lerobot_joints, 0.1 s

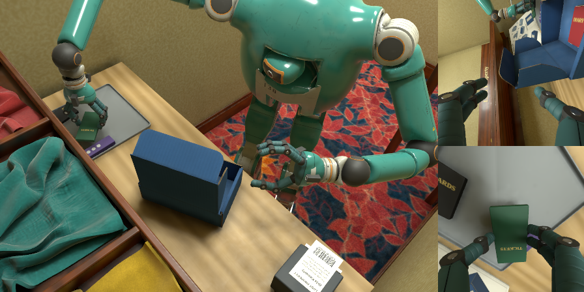R joints 55 106 -57 96 107 -61 -104, 419 -536 825, 6 5 -100, -34 94 2, 52, tips 0 -35 145, 12 34 147, -12 33 147. L joints 35 41 -19 119 103 -24 -70, 487 26 976, 41 -90 12, 32 2 -95, 78, tips 0 48 145, 12 -47 147, -12 -48 147. Torso joints 417. Base. Camera 997 107 1669, -59 -22 -77, -37 93 2
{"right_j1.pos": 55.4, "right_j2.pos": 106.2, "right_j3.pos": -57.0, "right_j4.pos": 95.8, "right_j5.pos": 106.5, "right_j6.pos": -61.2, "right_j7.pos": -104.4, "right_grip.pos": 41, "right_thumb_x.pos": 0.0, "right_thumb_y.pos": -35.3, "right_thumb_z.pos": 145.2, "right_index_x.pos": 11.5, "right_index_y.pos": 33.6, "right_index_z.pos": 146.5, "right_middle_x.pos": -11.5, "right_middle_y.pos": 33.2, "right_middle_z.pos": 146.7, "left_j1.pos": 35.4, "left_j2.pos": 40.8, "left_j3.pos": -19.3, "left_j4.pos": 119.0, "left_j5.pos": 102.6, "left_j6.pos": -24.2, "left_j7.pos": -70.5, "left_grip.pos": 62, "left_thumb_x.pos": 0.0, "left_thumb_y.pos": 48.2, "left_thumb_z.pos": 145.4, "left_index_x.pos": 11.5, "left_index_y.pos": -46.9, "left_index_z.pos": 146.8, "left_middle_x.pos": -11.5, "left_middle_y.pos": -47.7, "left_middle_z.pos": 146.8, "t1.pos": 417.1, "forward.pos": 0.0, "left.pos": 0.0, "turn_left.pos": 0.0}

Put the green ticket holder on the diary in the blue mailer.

{"right_j1.pos": 57.1, "right_j2.pos": 107.0, "right_j3.pos": -54.6, "right_j4.pos": 105.7, "right_j5.pos": 102.2, "right_j6.pos": -62.5, "right_j7.pos": -89.6, "right_grip.pos": 29, "right_thumb_x.pos": 0.0, "right_thumb_y.pos": -5.7, "right_thumb_z.pos": 136.3, "right_index_x.pos": 11.5, "right_index_y.pos": 10.7, "right_index_z.pos": 140.6, "right_middle_x.pos": -11.5, "right_middle_y.pos": 9.4, "right_middle_z.pos": 140.8, "left_j1.pos": 35.4, "left_j2.pos": 40.8, "left_j3.pos": -19.3, "left_j4.pos": 119.1, "left_j5.pos": 102.6, "left_j6.pos": -24.2, "left_j7.pos": -70.4, "left_grip.pos": 63, "left_thumb_x.pos": 0.0, "left_thumb_y.pos": 48.5, "left_thumb_z.pos": 145.3, "left_index_x.pos": 11.5, "left_index_y.pos": -47.3, "left_index_z.pos": 146.8, "left_middle_x.pos": -11.5, "left_middle_y.pos": -47.5, "left_middle_z.pos": 146.2, "t1.pos": 417.1, "forward.pos": -0.1, "left.pos": 0.0, "turn_left.pos": 0.0}
